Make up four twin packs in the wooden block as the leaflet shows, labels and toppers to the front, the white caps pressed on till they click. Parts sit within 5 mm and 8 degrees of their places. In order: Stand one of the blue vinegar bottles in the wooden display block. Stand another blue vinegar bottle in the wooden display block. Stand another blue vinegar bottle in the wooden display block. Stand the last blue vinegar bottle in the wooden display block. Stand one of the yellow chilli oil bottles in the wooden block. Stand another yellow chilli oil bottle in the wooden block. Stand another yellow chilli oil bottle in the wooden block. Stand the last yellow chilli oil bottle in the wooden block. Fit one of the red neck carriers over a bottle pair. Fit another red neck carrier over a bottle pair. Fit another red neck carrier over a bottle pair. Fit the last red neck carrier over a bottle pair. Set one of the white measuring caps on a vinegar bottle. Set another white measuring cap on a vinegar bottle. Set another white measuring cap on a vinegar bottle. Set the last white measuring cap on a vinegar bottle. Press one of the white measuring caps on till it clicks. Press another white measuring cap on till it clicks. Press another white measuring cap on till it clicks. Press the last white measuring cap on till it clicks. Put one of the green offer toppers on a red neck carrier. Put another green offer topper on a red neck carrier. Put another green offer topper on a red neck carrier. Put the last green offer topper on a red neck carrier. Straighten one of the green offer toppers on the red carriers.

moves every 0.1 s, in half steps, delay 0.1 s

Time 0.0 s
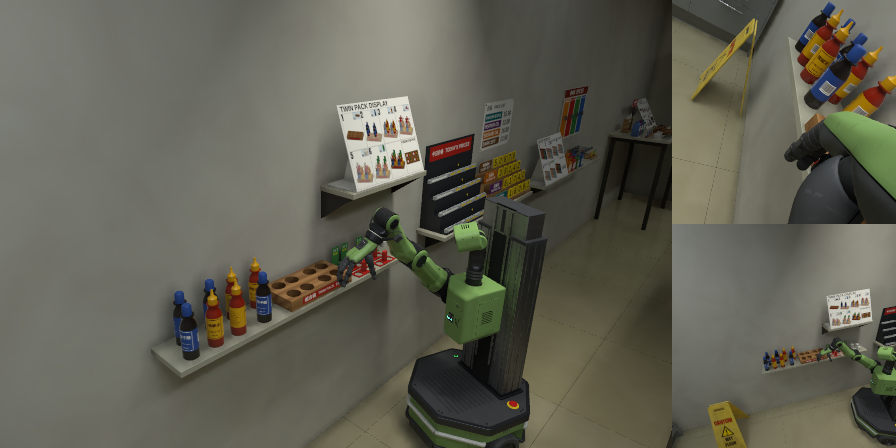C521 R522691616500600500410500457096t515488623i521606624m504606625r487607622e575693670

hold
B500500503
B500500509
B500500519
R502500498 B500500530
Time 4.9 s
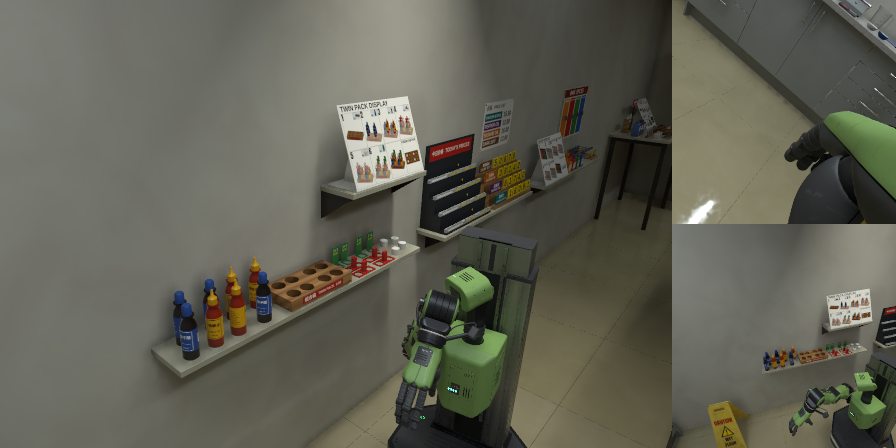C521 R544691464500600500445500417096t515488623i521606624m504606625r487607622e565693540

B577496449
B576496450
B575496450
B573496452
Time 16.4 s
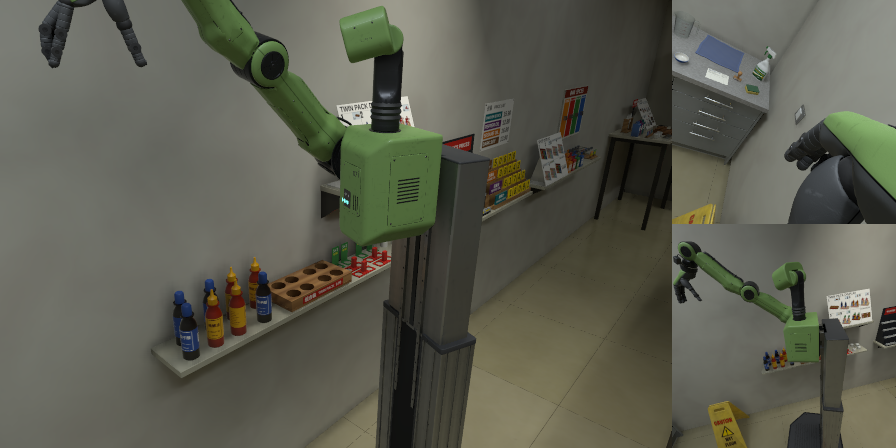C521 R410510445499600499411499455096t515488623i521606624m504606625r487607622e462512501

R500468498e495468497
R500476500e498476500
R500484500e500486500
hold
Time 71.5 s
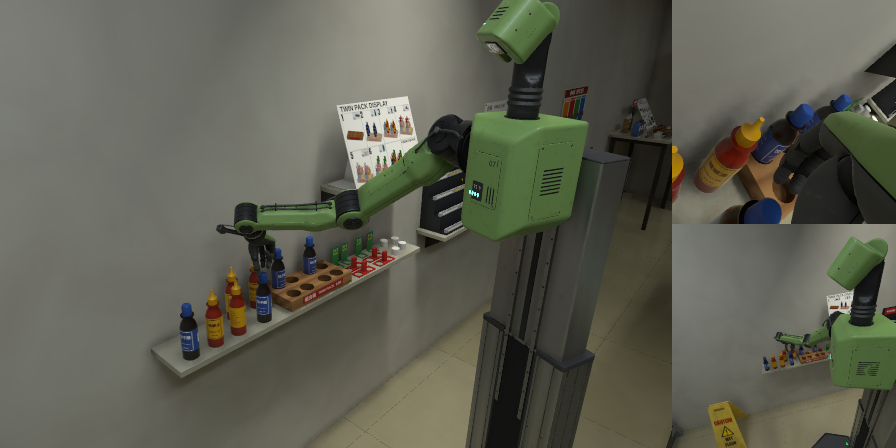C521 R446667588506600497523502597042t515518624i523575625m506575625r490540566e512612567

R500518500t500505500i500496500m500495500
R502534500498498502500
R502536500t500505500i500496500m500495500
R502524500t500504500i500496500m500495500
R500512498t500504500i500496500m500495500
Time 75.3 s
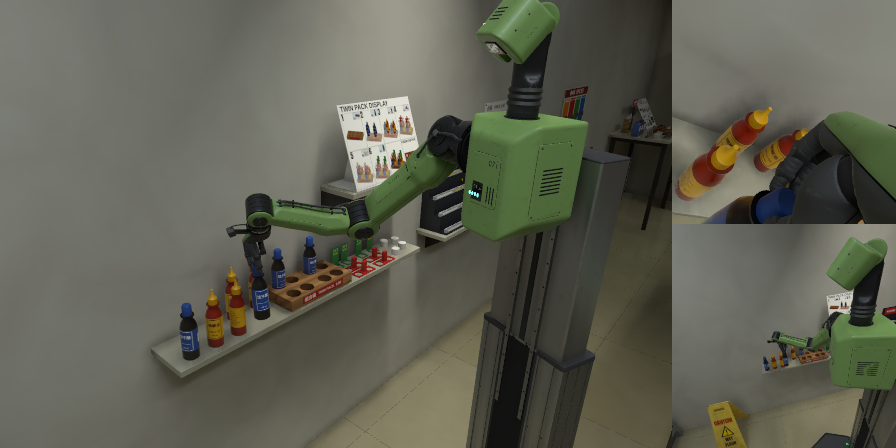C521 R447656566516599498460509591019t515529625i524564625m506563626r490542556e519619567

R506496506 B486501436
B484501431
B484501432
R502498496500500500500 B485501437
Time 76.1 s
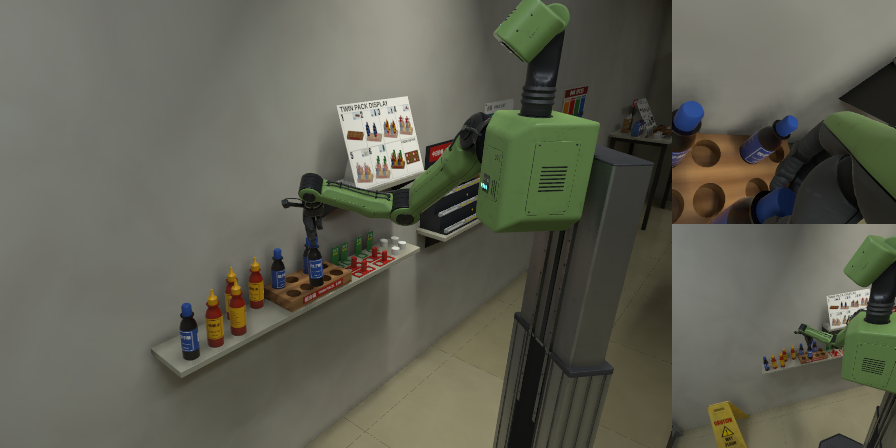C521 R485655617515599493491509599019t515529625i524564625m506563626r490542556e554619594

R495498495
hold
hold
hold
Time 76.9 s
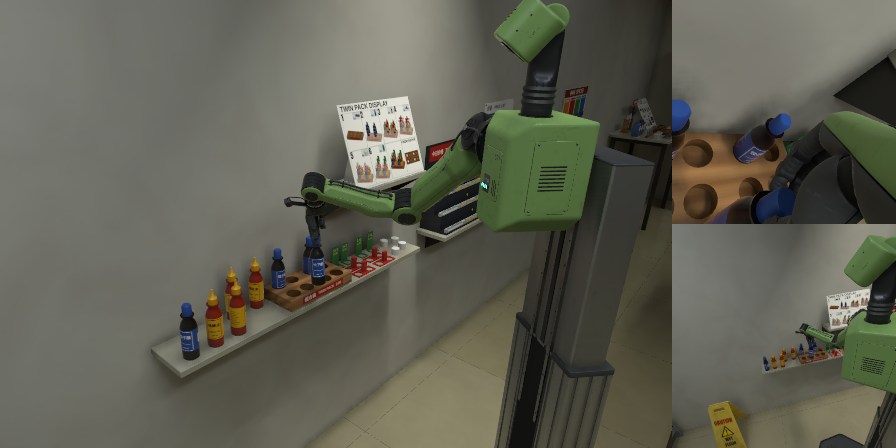C521 R486655618515599493492509599019t515529625i524564625m506563626r490542556e554619595

R477502499505478513500
R470502497505470513500
R465504490504466509500
R459506485503464503500
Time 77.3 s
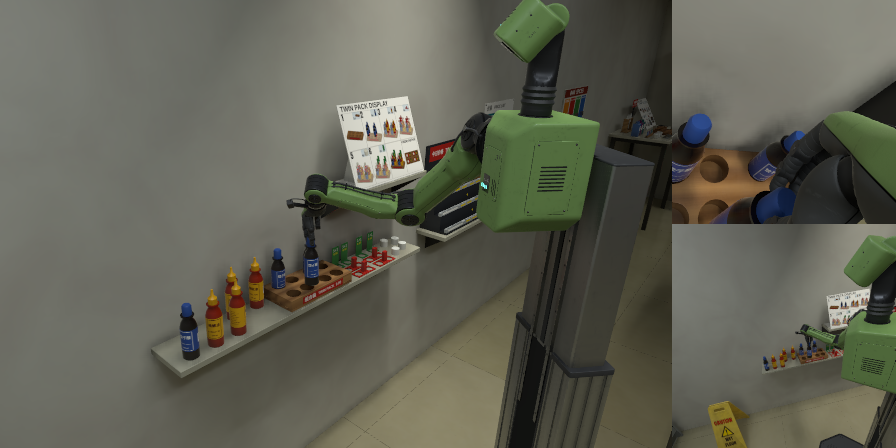C521 R481656618507600497476504597019t515529625i524564625m506563626r490542556e557620595

R454508480502462500500
R454508478502462500500
R460508481504464499500
R470506485504468499500
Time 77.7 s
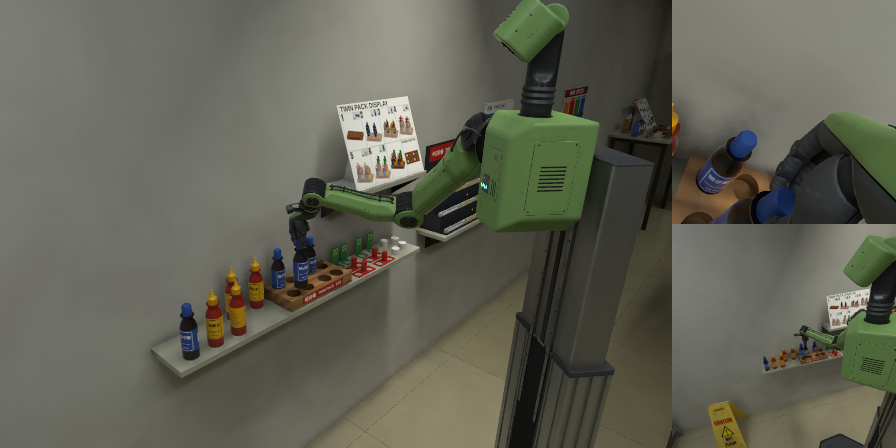C521 R472658615507600501451503587019t515529625i524564625m506563626r490542556e555621593

R481512490503478497500
R490516494502486500500
R497512497500494500500
hold
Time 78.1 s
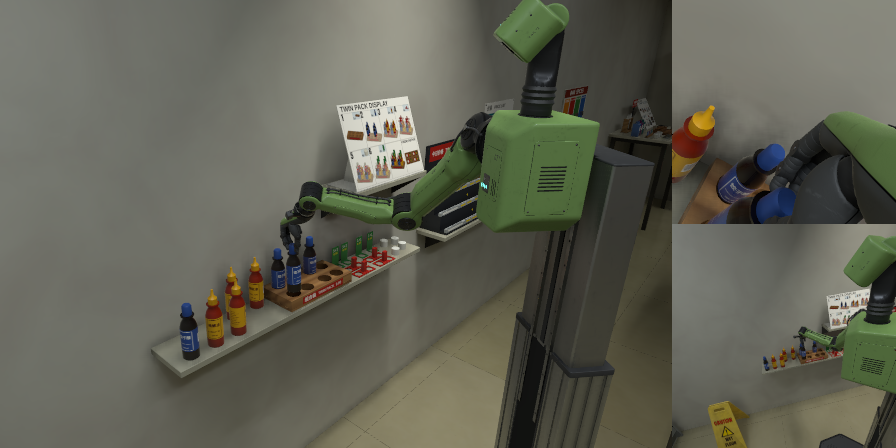C521 R468661613508600504437502577019t515529625i524564625m506563626r490542556e554622590

hold
hold
R500510498
R498522499498498500500
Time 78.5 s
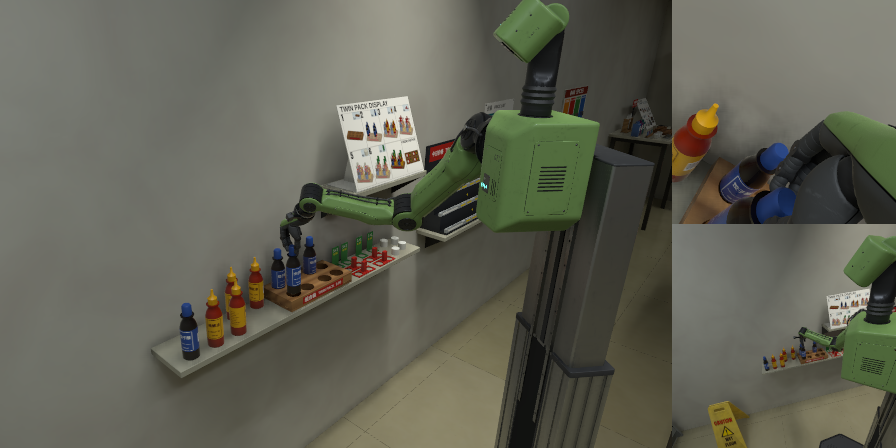C521 R468661612508600504436502577019t515529625i524564625m506563626r490542556e554622590

R500530500499498502500
R502530501m500490495r500501500
R504528501499500502500
R504526499499500502500
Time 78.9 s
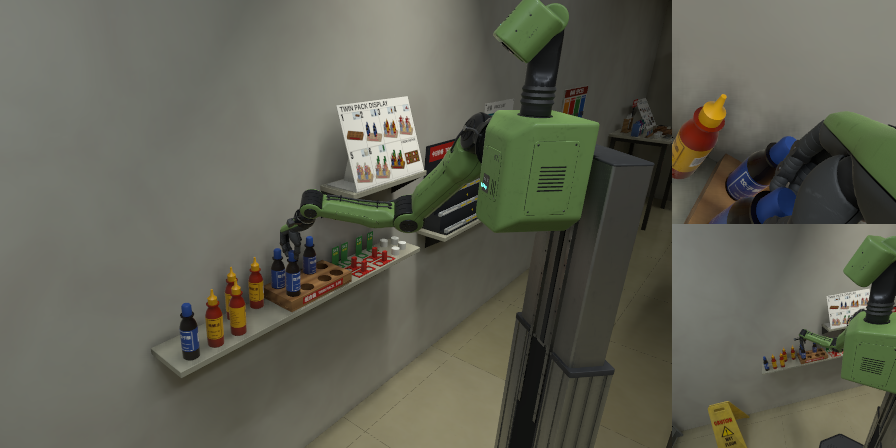C521 R467667613507600503435502576019t515529625i524564625m506563626r490542556e555623589

R502514500
R502504500
hold
hold
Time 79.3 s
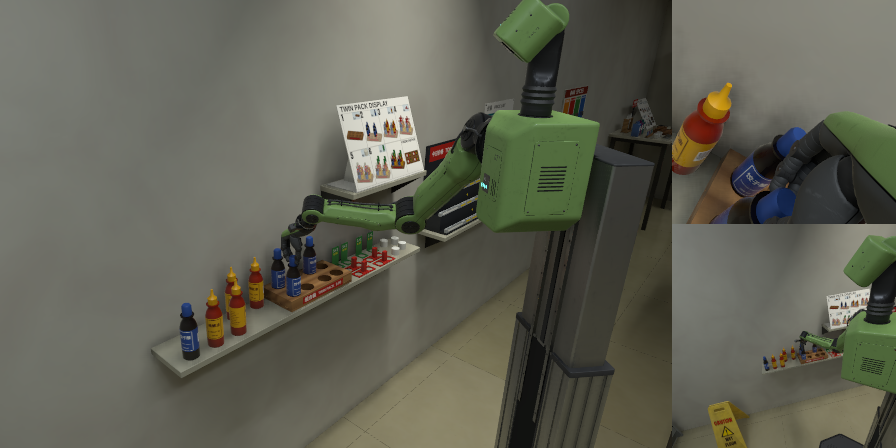C521 R468671613505600503435502576019t515529625i524564625m507562625r490543556e556624589

hold
hold
R500500500
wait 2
R500504498t501512497i499494498m499493498
Rt500504499i500498499m500498499
Rt500499500i500501500m500501500
Rt500498500i500502500m500502500
Rt500497500i500503500m500503500
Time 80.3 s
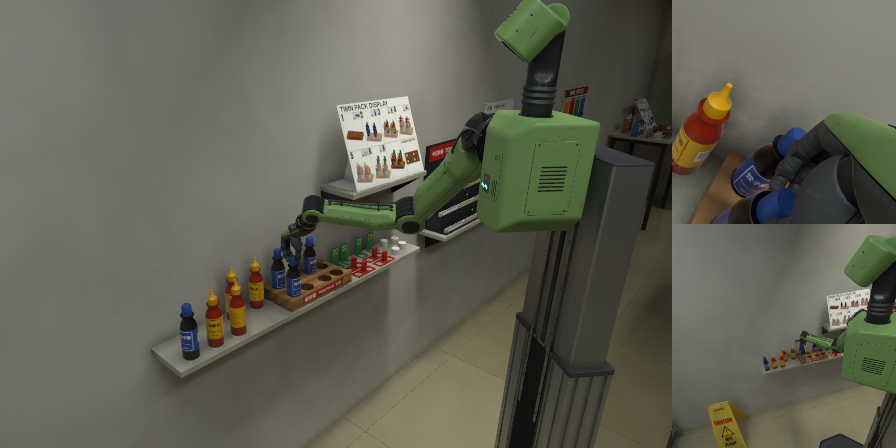C521 R468671612505600502435502576021t515528625i524564625m507563626r490543556e556624589

R500500500t500496500i500504500m500504500
R500478498t500491500i500510500m500512500r500498504
R502456501504502499500i500508500m500510500r500499505
R522452522506508492500t500495500r500499505
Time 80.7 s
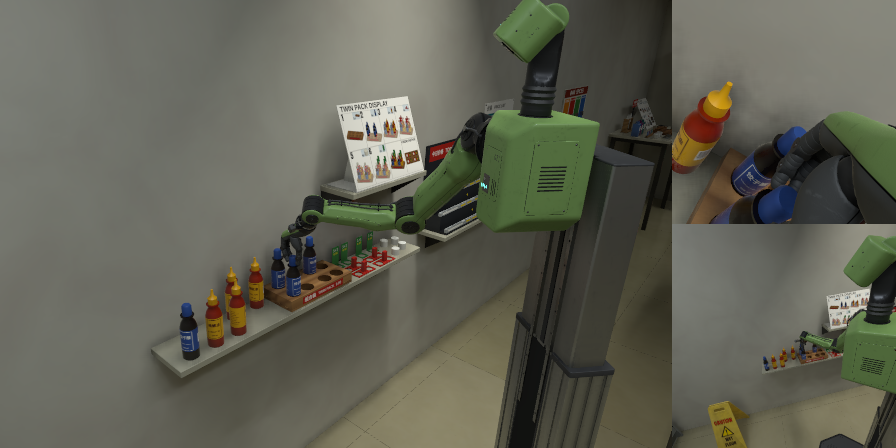C521 R468670612506600503435502576031t515523625i524570625m507569626r490543556e556624589

R543466543508514484500r500499506
R561478558509520475500r500499505
R570484562508524473500r500499504
R572484559508528473500
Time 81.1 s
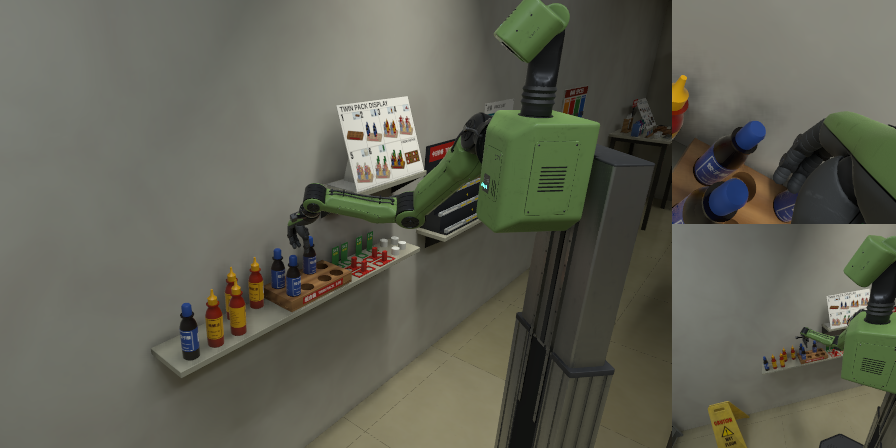C521 R476662620516598507443503582043t515518625i524575625m507576626r490541564e557621594

R571484555507528476500
R568484552507530478500r500500501
R565488548508530480500
R555490540507524484500
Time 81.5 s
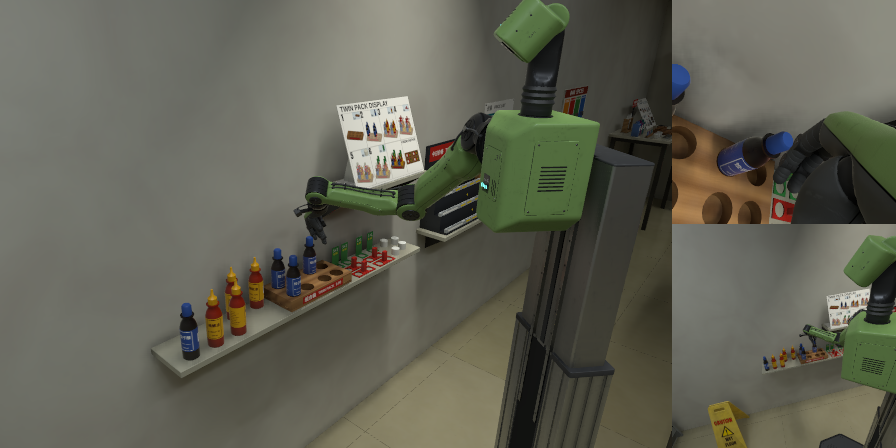C521 R491659632534594507462507592043t515518625i524575625m507576626r490540566e558617600

R540492530505518488500
R522496515503510493500
hold
R502498500
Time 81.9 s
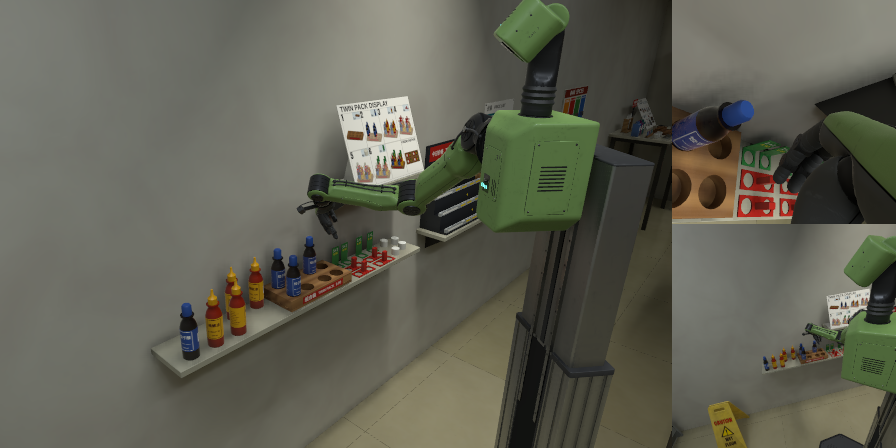C521 R500658638543590504476507597043t515518625i524575625m507576626r490540566e559615603

hold
hold
B503500506
B509500517
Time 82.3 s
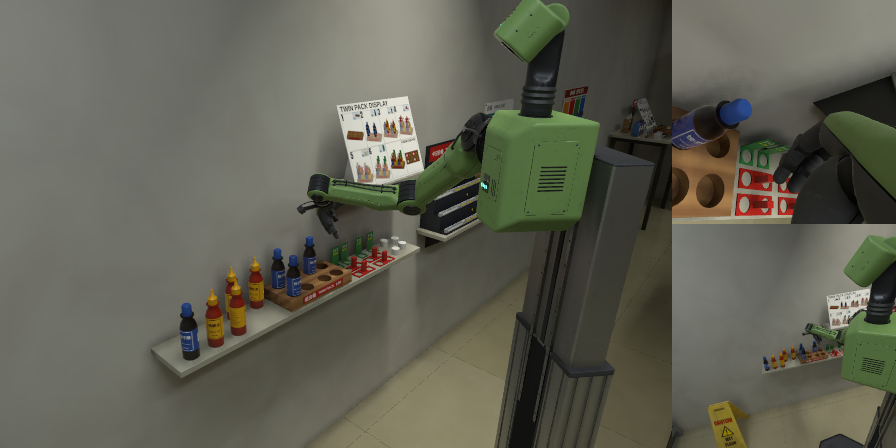C521 R500657638543590505476507597043t515518625i524575625m507576626r490540566e559615603

B517500530
R493502495 B523501543
B529501554
B534502563
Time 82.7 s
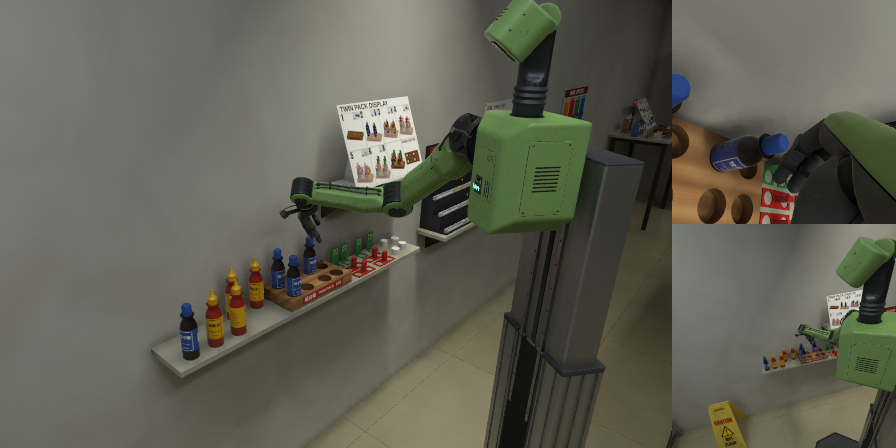C521 R481657626542590508467507594043t515518625i524575625m507576626r490540566e547615598

R500498498 B538502569
B541503576
R498498496 B544503580
B545504582
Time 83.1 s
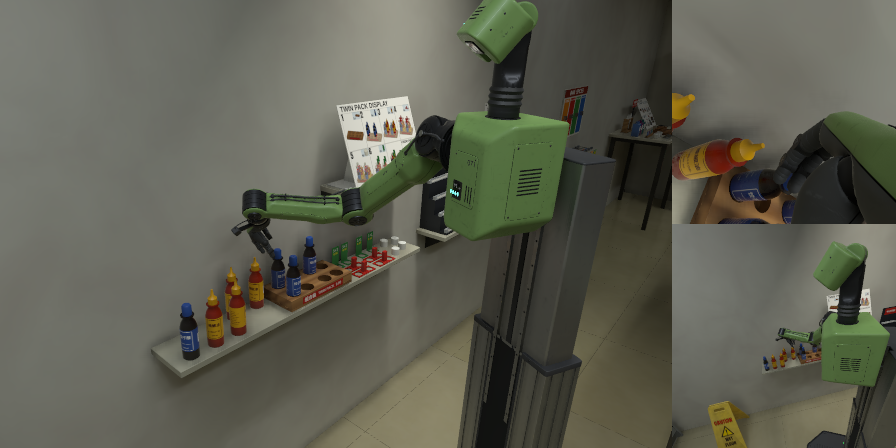C521 R444657592540590517448507585043t515518625i524575625m507576626r490540566e516615580

B545504582
B544504580
B542503574
B538503568
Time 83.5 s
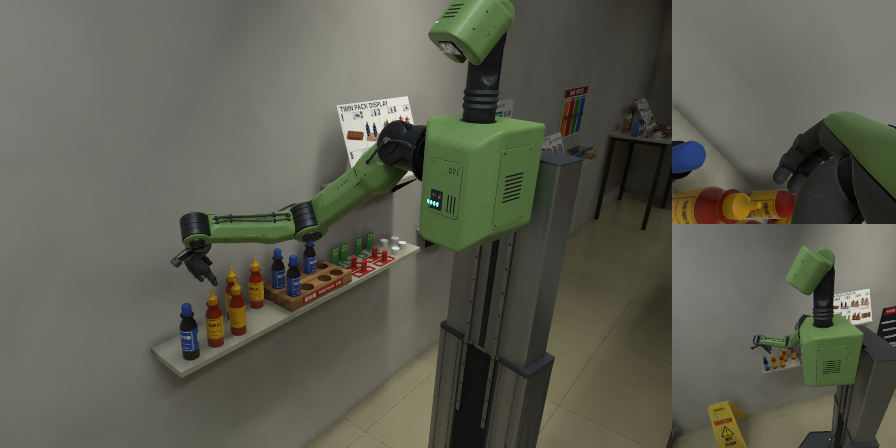C521 R411657545535590526430507571043t515518625i524575625m507576626r490540566e483615550

B534503561
B529502552
R504500502 B524502539
R503500504 B517501528
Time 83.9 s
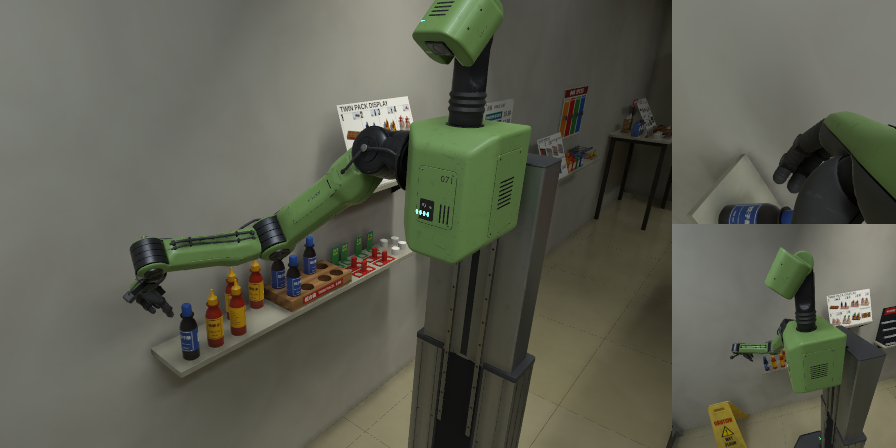C521 R395657506530590531419507558043t515518625i524575625m507576626r490540566e464615521

B510501518
R502498505
hold
hold
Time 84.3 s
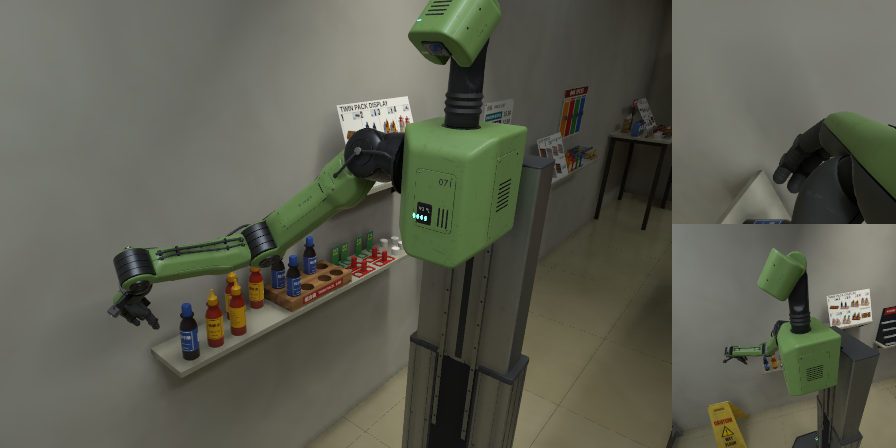C521 R392657497529590533416507554043t515518625i524575625m507576626r490540566e459615512

hold
hold
hold
hold
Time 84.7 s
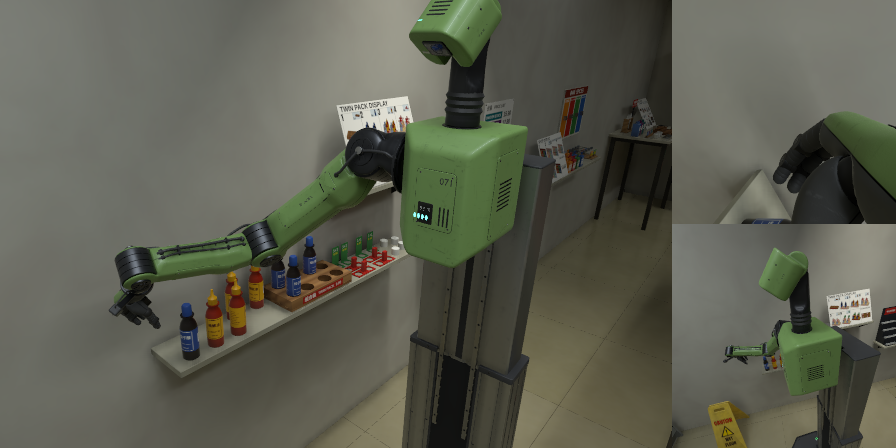C521 R392657497528590533416507554043t515518625i524575625m507576626r490540566e459615512

hold
R503502515502508501500 B500500500
R502506529504516500500
R502508545506524501500
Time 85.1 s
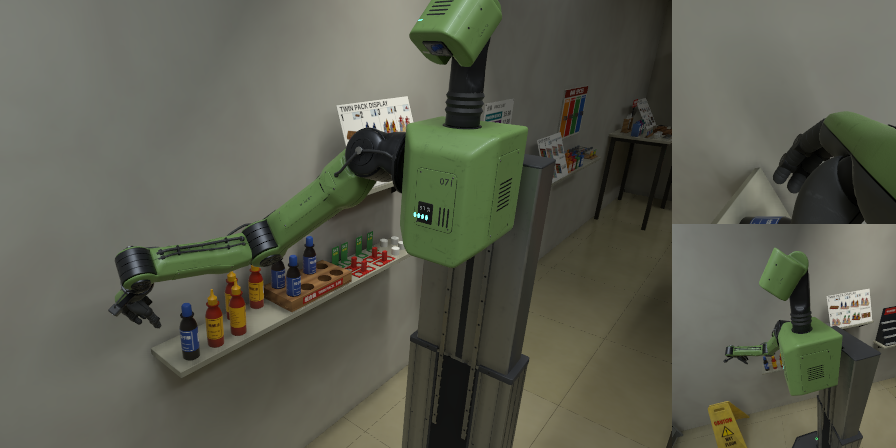C521 R392658499529590532418506557043t515518625i524575625m507576626r490540566e459614512

R503508555508530502500
R505510563510534503500
R507510564510534506500
R509510565510534506500
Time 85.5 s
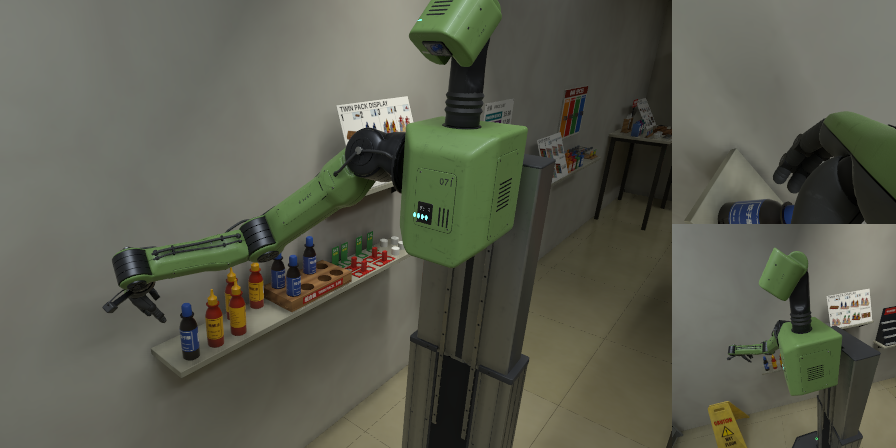C521 R393660510535589531433501574043t515518625i524575625m507576626r490540566e458613514

R509510565510534506500
R508510567512534507500
R511512566512534507500
R513514565511534509500
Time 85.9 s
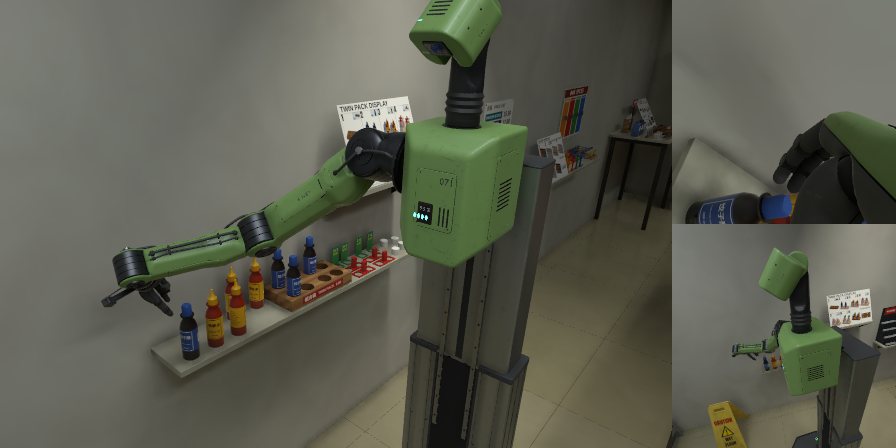C521 R394662524538588529453492588043t515518625i524575625m507576626r490540566e456610516

R514514561511534509500
R517516551509530508500
R520516541509528505500
R518516529505522503500
